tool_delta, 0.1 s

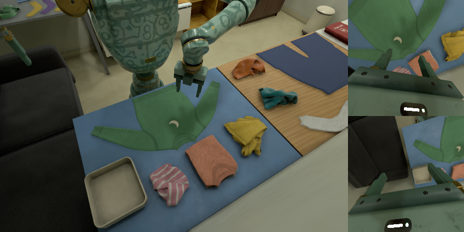R -442 302 352, 0 100 0, 89 0 45, 110. L 67 511 466, 0 100 0, 95 0 -33, 71. Base. Camera 746, 2 83 56, 100 -2 0

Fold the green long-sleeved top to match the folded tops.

R500500500 L501512512500500515495 B500500500
